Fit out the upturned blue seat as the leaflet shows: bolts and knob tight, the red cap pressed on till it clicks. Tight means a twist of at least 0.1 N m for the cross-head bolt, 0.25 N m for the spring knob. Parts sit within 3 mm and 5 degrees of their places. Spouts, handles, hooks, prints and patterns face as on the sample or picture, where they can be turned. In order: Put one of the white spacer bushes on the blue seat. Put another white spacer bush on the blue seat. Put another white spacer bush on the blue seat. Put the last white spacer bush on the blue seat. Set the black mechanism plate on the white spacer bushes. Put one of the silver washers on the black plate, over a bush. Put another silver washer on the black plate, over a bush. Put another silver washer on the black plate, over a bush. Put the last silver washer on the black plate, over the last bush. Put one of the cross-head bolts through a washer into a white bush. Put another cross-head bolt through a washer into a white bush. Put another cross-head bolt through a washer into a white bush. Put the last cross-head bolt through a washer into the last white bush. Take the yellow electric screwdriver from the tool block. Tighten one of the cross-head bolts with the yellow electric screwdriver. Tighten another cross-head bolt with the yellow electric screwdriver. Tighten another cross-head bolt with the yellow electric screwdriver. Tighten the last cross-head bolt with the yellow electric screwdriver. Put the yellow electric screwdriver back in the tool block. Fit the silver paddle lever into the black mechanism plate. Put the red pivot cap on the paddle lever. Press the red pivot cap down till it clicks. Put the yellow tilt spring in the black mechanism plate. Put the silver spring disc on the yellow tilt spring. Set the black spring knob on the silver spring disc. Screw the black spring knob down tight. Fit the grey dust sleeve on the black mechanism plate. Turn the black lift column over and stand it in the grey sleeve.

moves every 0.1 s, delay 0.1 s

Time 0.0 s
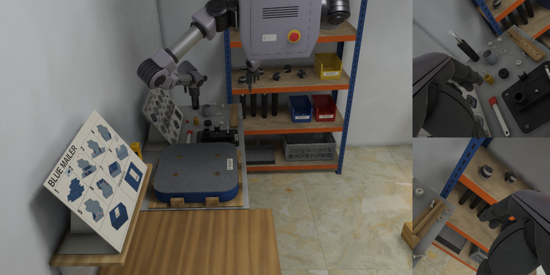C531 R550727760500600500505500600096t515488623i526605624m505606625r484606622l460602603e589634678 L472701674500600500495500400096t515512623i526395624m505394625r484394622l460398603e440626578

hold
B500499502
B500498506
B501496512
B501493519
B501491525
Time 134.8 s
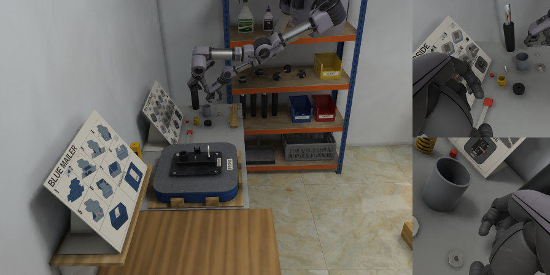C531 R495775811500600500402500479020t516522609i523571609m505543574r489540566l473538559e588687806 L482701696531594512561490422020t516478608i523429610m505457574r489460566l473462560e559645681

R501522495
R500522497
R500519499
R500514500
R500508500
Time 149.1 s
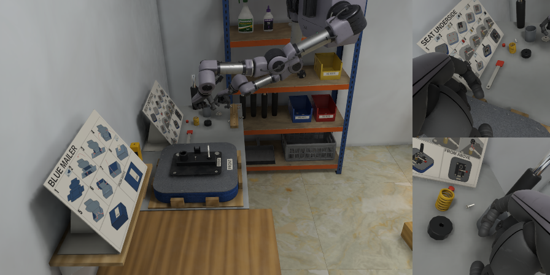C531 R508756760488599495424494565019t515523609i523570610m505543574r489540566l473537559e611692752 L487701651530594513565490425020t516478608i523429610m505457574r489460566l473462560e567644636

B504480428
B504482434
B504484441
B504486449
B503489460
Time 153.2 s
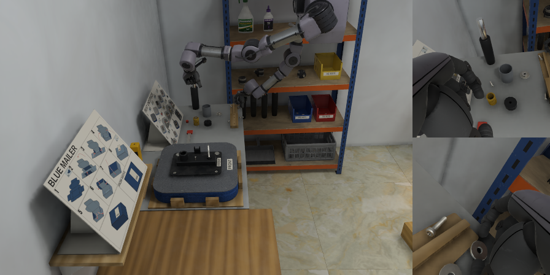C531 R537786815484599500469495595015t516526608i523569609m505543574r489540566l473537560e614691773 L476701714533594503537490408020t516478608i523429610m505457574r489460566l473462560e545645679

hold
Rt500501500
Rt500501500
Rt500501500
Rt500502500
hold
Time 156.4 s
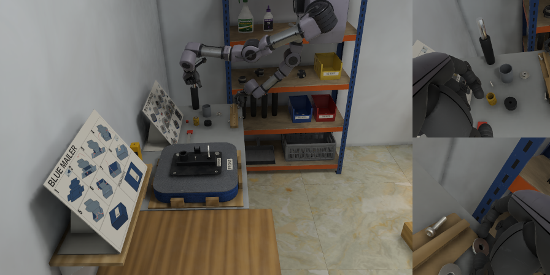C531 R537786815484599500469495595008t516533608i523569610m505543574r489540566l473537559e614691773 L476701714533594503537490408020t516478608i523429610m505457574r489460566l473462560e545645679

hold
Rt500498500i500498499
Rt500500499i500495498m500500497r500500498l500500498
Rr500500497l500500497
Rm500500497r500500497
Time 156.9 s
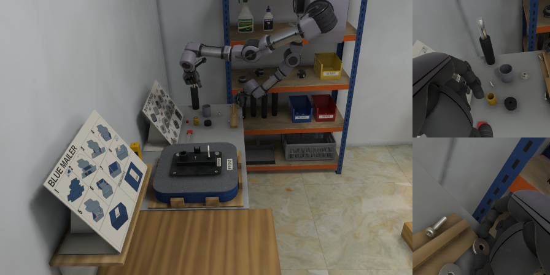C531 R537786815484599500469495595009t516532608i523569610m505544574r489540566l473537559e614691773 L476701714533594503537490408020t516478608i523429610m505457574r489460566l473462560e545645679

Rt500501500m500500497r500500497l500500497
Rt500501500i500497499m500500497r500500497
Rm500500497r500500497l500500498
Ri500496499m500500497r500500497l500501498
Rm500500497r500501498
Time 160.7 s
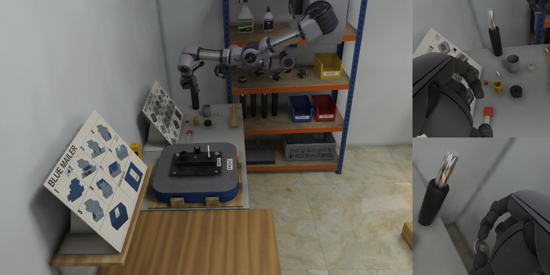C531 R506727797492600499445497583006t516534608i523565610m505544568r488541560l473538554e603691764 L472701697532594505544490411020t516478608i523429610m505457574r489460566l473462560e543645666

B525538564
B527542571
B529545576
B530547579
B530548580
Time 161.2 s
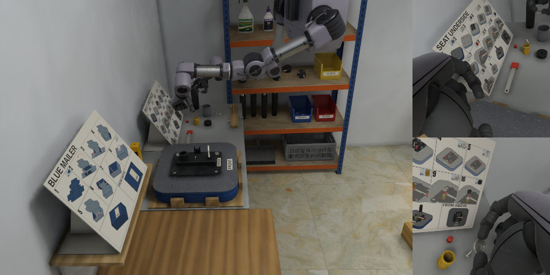C531 R473727742493600497426497567006t516534608i523565610m505544568r488541560l473538554e576691734 L465701636530594513565490424020t516478608i523429610m505457574r489460566l473462560e542645625

B530548580
B529546576
B528543572
B525538565
B522533557
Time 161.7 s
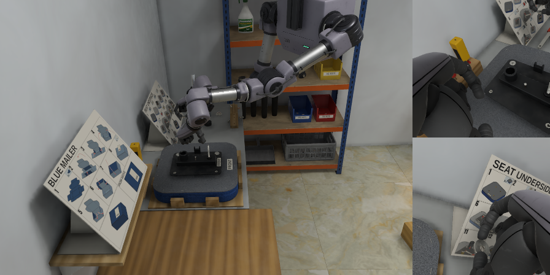C531 R456727676494600495411497546006t516534608i523565610m505544568r488541560l473538554e556691692 L475701572526594520582490444020t516478608i523429610m505457574r489460566l473462560e554645577

B519528549
B515523539
B511516528
B507510517
hold
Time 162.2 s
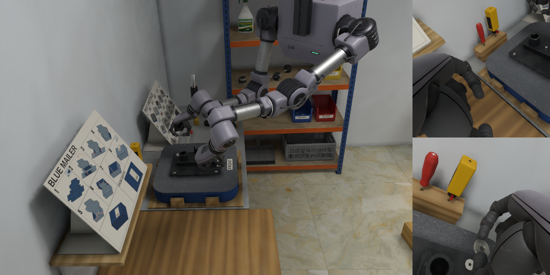C531 R454727626495600494404497528006t516534608i523565610m505544568r488541560l473538554e549691665 L493701528521594525592490461020t516478608i523429610m505457574r489460566l473462560e567645552

hold
hold
hold
hold
hold
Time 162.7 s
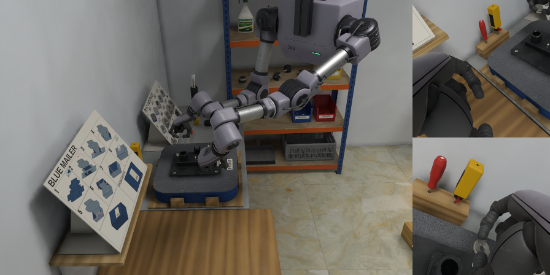C531 R454727624495600494404497527006t516534608i523565610m505544568r488541560l473538554e549691664 L494701527521594525592490462020t516478608i523429610m505457574r489460566l473462560e568645551

R496501493501497500500
R491504485502494499500
R489513481502494499500
R489523481502494499500
R489532481502494499500
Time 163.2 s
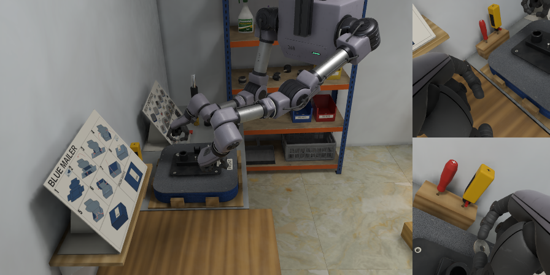C531 R452728620496600495402497521006t516534608i523565610m505544568r488541560l473538554e546690659 L494701526521594525592490462020t516478608i523429610m505457574r489460566l473462560e568645551

R488533481502494499500
R488534481502493499500i500498499
R489532482501494499500i500497499
R492529486501495499500m500500499r500501499l500501499
R494523490501497499500t501503499m500500498r500501498
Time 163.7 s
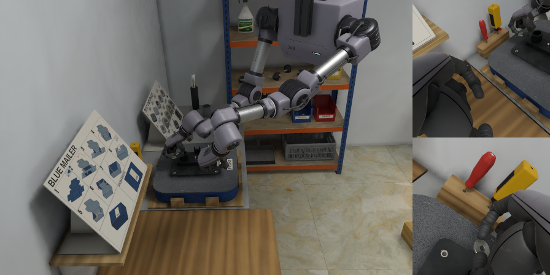C531 R445747609499600499400499509006t516534608i523565609m505544568r488541560l473538554e538686650 L494701526521594525592490462020t516478608i523429610m505457574r489460566l473462560e568645551

R497517495500498500500l500501498
R499512498m500500498r500500498
Rt500503499
Rt500501499i500498499m500501500r500500501l500500501
Rm500500502
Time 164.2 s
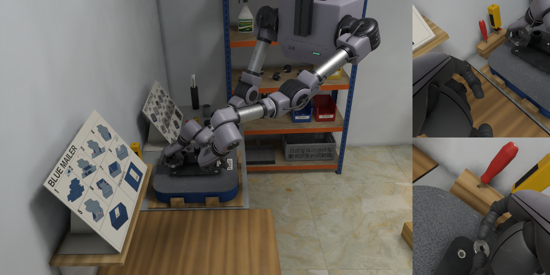C531 R443756606500600500400500505006t516534608i523565610m505544565r488542558l472540552e534684646 L494701526521594525592490462020t516478608i523429610m505457574r489460566l473462560e568645551

Rl500499502
Rr500499501
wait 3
R500501500
hold
R500500500
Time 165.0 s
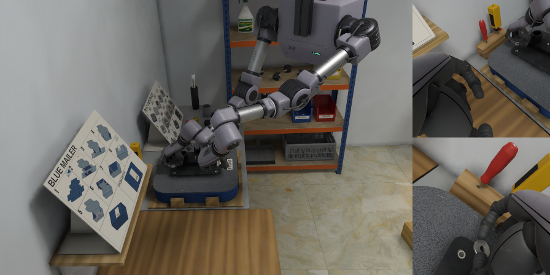C531 R443756606500600500400500505006t516533607i523565609m505544567r488541560l473539554e534684646 L494701526521594525592490462020t516478608i523429610m505457574r489460566l473462560e568644551

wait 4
R500500501
hold
hold
hold
R499505498
R499511496
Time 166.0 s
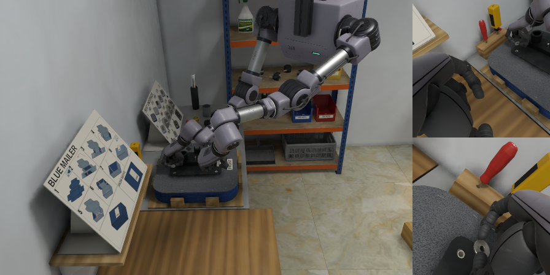C531 R443756607500600500400500505006t516533607i523565609m505544567r488541560l473539554e534684646 L494701526521594525592490462020t516478608i523429610m505457574r489460566l473462560e568645551

R500517493
R500519493
R500515496
R500509499
hold
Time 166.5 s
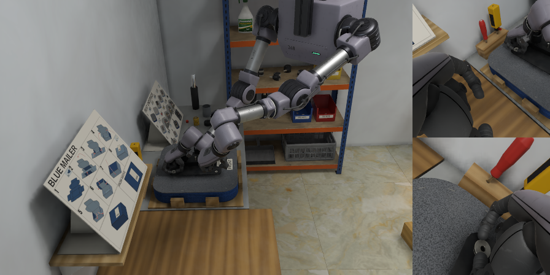C531 R442763604500600500400500505007t516533607i522564609m505544567r488541560l473539554e530681642 L494701526521594525592490462020t516478608i523429610m505457574r489460566l473462560e568645551

hold
Rm500500501
Rt501504500
Rm500500499r500501499l500500499
R503502502m500500498l500501499
R503499502m500500497r500501498l500501498
R502496501t501504499i500498500
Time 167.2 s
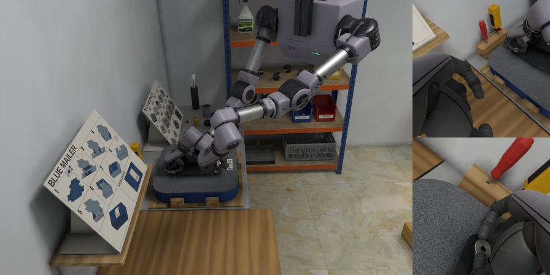C531 R442763604500600499400500505006t516533607i523565609m505544566r488542559l473539553e530681642 L494701526521594525592490462020t516478608i523429610m505457574r489460566l473462560e568645551

R501495501
R500496499t501502499
R501498498i500498499m500500501r500500501l500499501
R502500498m500500502r500499502l500499502
R502500499m500500503
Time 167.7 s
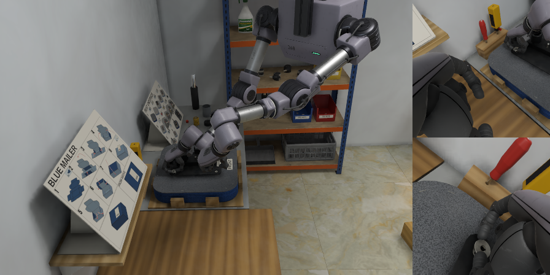C531 R443761603500600500400500505006t516534608i523565609m505544565r488542558l473539553e531682642 L494701526521594525592490462020t516478608i523429610m505457574r489460566l473462560e568645551

hold
hold
R500500500
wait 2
R501501499
R502502499
R502503499
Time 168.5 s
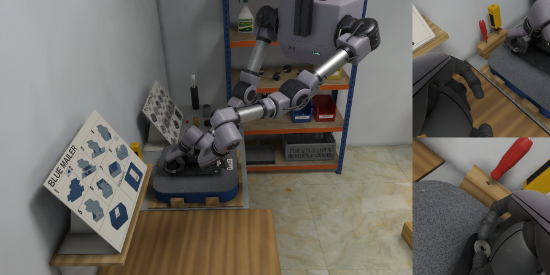C531 R444762603500600500400500505006t516534608i523565609m505544568r488541560l473539554e532682642 L494701526521594525592490462020t516478608i523429610m505457574r489460566l473462560e568645551

R501503500
R500502500
hold
R500501500
hold
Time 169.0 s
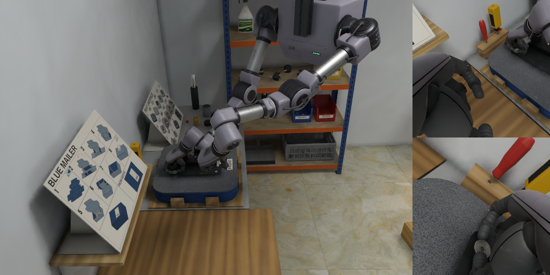C531 R444763603500600500400500505006t516533608i523565609m505544568r488541560l473539554e532682642 L494701526521594525592490462020t516478608i523429610m505457574r489460566l473462560e568644551

hold
R499500501
hold
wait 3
Rt500501500i500499500
Rt500499500i500499500
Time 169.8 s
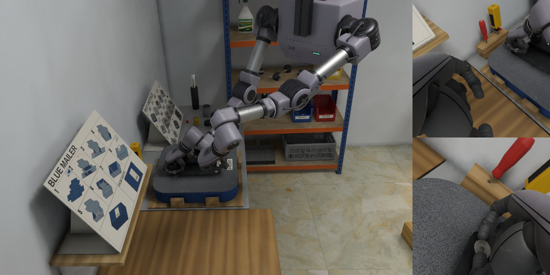C531 R444763603500600500400500505006t516533608i523565609m505544568r488541560l473539554e531681642 L494701526521594525592490462020t516478608i523429610m505457574r489460566l473462560e568645551

Ri500501500
Rt500499500
Rt500499500i500502500
Rt500493500i501505500m500500503r500499503l500499502
Rt500492501m500500504r500499504l500499503
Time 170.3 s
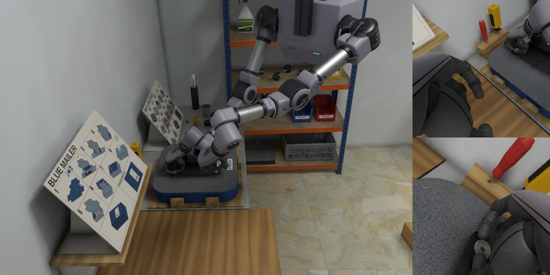C531 R444763603500600500400500505008t516532608i523566609m505544568r488541560l473539554e531681642 L494701526521594525592490462020t516478608i523429610m505457574r489460566l473462560e568645551

Ri500503500m500500505r500499505l500499504
Rr500500503
Rt499498500i500499500
R500501500t499498500
hold
R500497500t500498500
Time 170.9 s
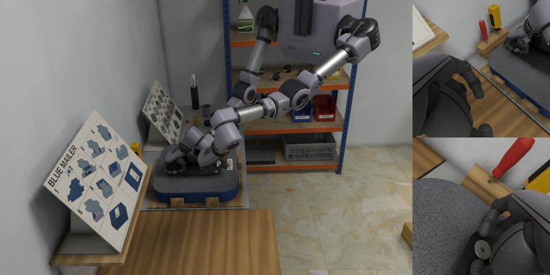C531 R444763603500600500400500505017t516524608i523569609m505544573r489540565l473537559e531681642 L494701526521594525592490462020t516478608i523429610m505457574r489460566l473462560e568645551

R500492501
R501484501
R501476503501501500500t500501500r500500501l500500501
R502468507500503500500t500501500m500500501
R503461514499505500500
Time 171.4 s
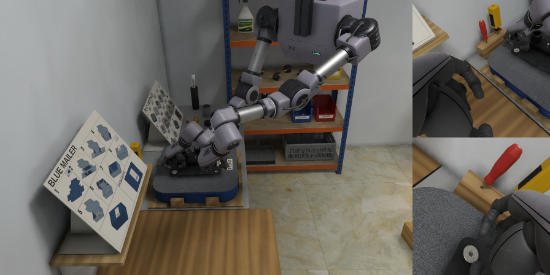C531 R444755604500600500400500506019t516523608i523569609m505544573r489540565l473537559e534683644 L494701526521594525592490462020t516478608i523429610m505457574r489460566l473462560e568644551

R506465525499509500500
R510479536499514501500
R512490544498517501500
R513497548498519501500
R512499549498519501500
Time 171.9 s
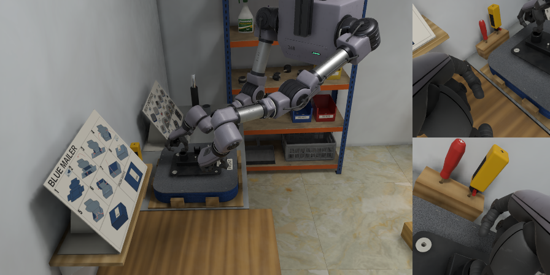C531 R449742621498600497404499529018t516523608i523569609m505544574r489540566l473537559e543689657 L494701526521594525592490462020t516478608i523429610m505457574r489460566l473462560e568644551

R513501548498519501500
R513501547498518501500
R513500547499518501500
R513500548499518501500
R512501546498518501500
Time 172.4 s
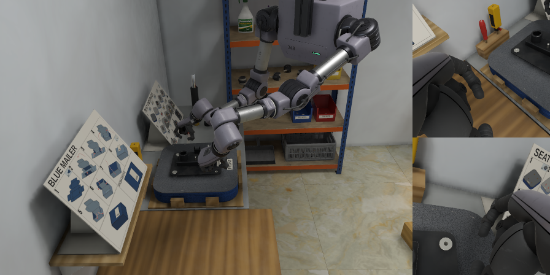C531 R457742647494600494420498560018t516523608i523569609m505544574r489540566l473537559e550691675 L494701526521594525592490462020t516478608i523429610m505457574r489460566l473462560e568644551

R512501545498518500500
R511500542498516500500
R509499535499513501500
R507500527499511501500
R505500518499507500500
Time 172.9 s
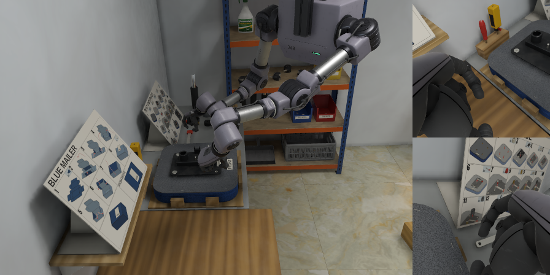C531 R463742668490599493440500580018t516523608i523569609m505544574r489540566l473537559e553688693 L494701526521594525592490462020t516478608i523429610m505457574r489460566l473462560e568644551

R502500508500503500500
hold
hold
hold
B498498496
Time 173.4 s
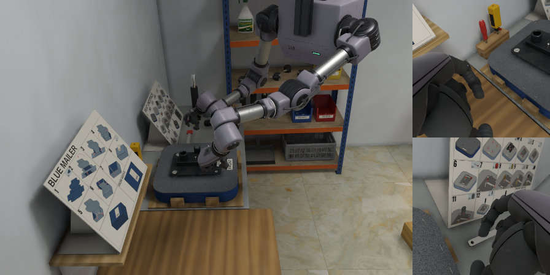C531 R464742671489599493444500583018t516523608i523569609m505544574r489540566l473537559e553687697 L494701526521594525592490462020t516478608i523429610m505457574r489460566l473462560e568645551

B492493486
B483487472
B474481457
B466475445
B461471436
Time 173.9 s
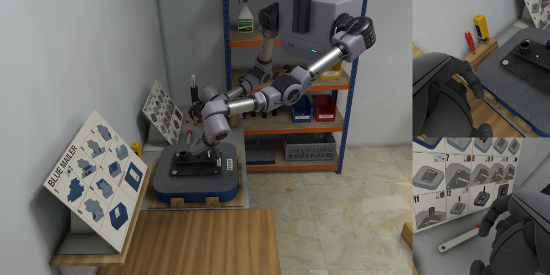C531 R471742695489599494452500588018t516523608i523569609m505544574r489540566l473537559e560687709 L487701548524594523588490453020t516478608i523429610m505457574r489460566l473462560e564644562

B458469431
B456468427
B456469428
B458470431
B463473439
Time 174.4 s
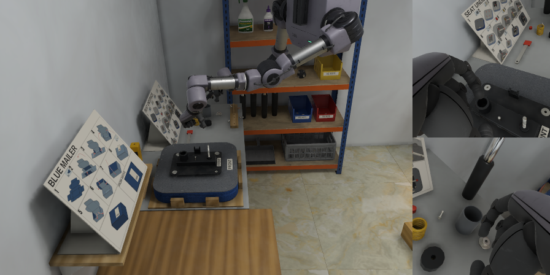C531 R500742757488599497477500597018t516523608i523569609m505544574r489540566l473537559e589687746 L477701610529594516572490432020t516478608i523429610m505457574r489460566l473462560e555644603

B469478449
B477483461
B485489475
B494495489
hold
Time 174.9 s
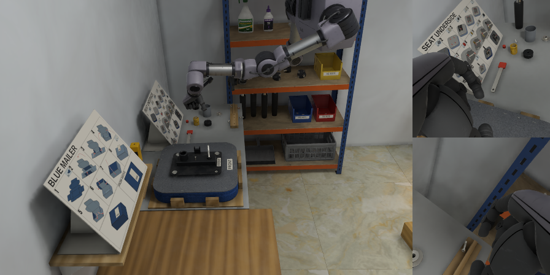C531 R524742788487599499492500600018t516523608i523569609m505544574r489540566l473537559e613687766 L479701647531594512561490422020t516478608i523429610m505457574r489460566l473462560e555644631

hold
hold
hold
hold
hold
R507500507500504500500t500498500i500502500
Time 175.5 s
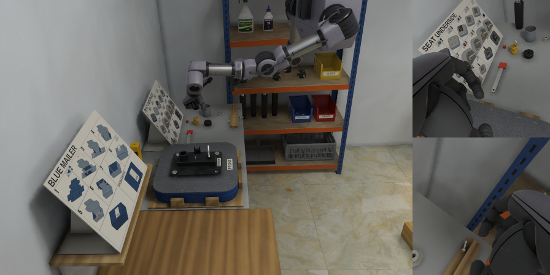C531 R523742787487599499492500600018t516523608i523569609m505544574r489540566l473537559e613687766 L478701646531594512561490422020t516478608i523429610m505457574r489460566l473462560e555645631

R514501514499507501500
R519510518499510501500
R521520519499511501500
R519533517499510501500
R516541516500508501500
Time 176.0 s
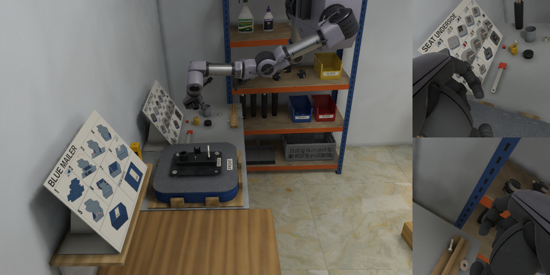C531 R531746794486599499505501600021t515522608i523571609m505544574r489540566l473537559e617685771 L478701646531594512561490422020t516478608i523429610m505457574r489460566l473462560e555645631

R514544514500507501500
R513543513499507501500
R511536511499506501500
R509529509500505501500
R507520506500503500500
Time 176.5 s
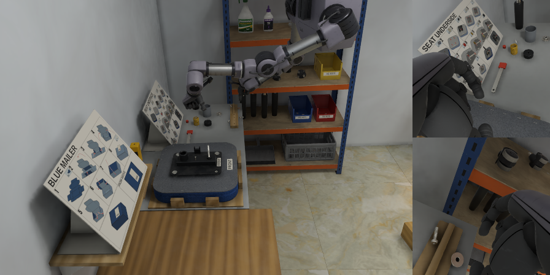C531 R538766800484599500518503598021t515522608i523571609m505544574r489540566l473537559e616686767 L478701646531594512561490422020t516478608i523429610m505457574r489460566l473462560e555645631

R505514504500502500500
R502507502
hold
hold
hold
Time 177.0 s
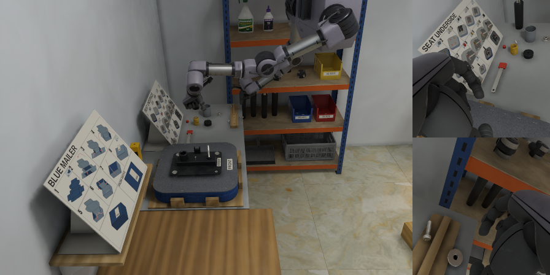C531 R540775803484599501522503598021t515522608i523571609m505544574r489540566l473537559e614687766 L478701646531594512561490422020t516478608i523429610m505457574r489460566l473462560e555645631

hold
hold
R499500500
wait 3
R498504500t500502500i500499500
R495510500
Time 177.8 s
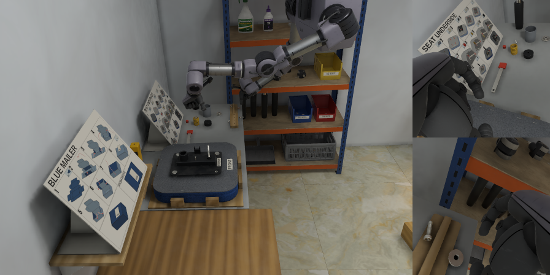C531 R540775803484599501522503598021t515522608i523571609m505544574r489540566l473537559e613687766 L478701646531594512561490422020t516478608i523429610m505457574r489460566l473462560e555644631

R492515500t500504499i500496499m500500497r500500497l500500498
R491518500t500499500i500500501m500499500r500500501l500501500
R493519500t500502500i500498500m500500499r500500499l500500499
R496517500t500499501i500501501m500500502r500500502l500500501
R498512500
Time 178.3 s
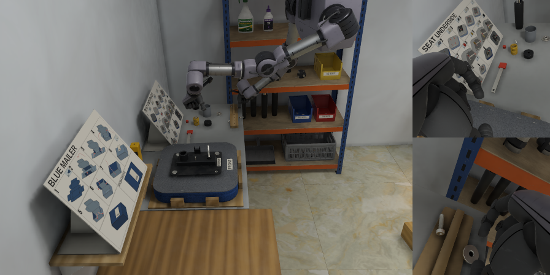C531 R537783803484599501522503598018t515524608i523569609m505543573r489540565l473538559e604689761 L478701646531594512561490422020t516478608i523429610m505457574r489460566l473462560e555645631

R499506500m500500501r500500501
R499503500
R500501500
hold
hold
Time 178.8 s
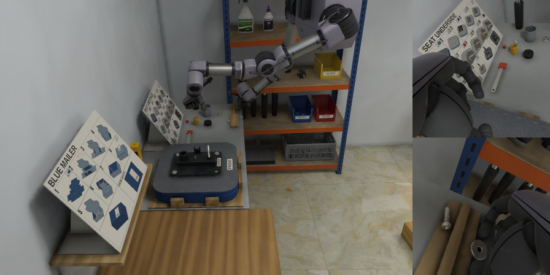C531 R536786803484599501522503598018t515523609i523569610m505544574r489540566l473538559e601689759 L478701646531594512561490422020t516478608i523429610m505457574r489460566l473462560e555645631

Rt500502500i500498500
Rt500505500i500495500
hold
Ri500495500
Ri500495500
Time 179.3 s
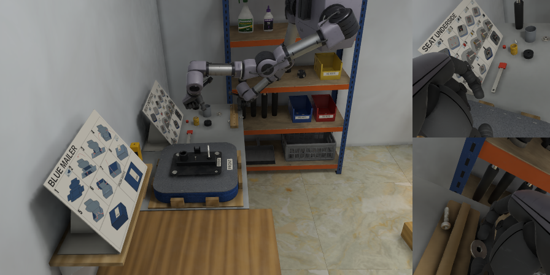C531 R536786803484599501522503598012t515528609i523565610m505544574r489540566l473538559e601689759 L478701646531594512561490422020t516478608i523429610m505457574r489460566l473462560e555644631

Rt500501500i500495500
Rt500502500i500495500
Rt500499499i500499499
Rt501502499i500497498m500500498r500500499l500500499
Rt501503498i500496497m500500497r500500497l500500497
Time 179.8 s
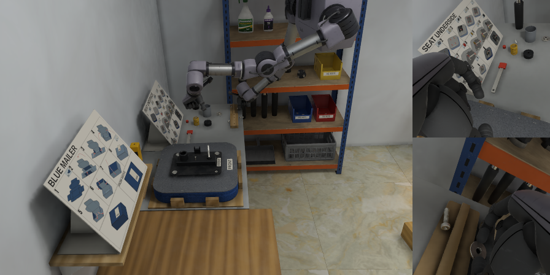C531 R536786803484599501522503598009t515528608i522560610m505544574r489540566l473538559e601689759 L478701646531594512561490422020t516478608i523429610m505457574r489460566l473462560e555644631

Rt501505498m500500497
Ri500496498m500500497r500500497
Rt500505499m500500497r500500497l500500498
Rm500500497l500500498
Rm500500497r500500497l500500498
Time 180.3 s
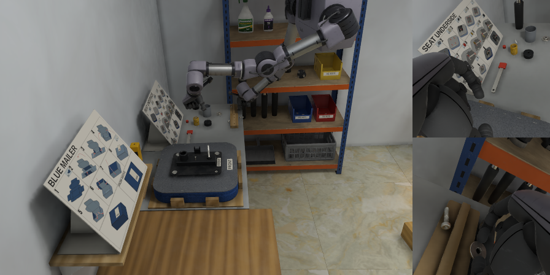C531 R536786803484599501522503598009t516528608i522560609m505544569r489540562l473538556e601689759 L478701646531594512561490422020t516478608i523429610m505457574r489460566l473462560e555645631

R500499500
R500494500m500500497r500501498l500501498
R500488501
R500480500
R498472499500499500500m500501499r500501498l500501499
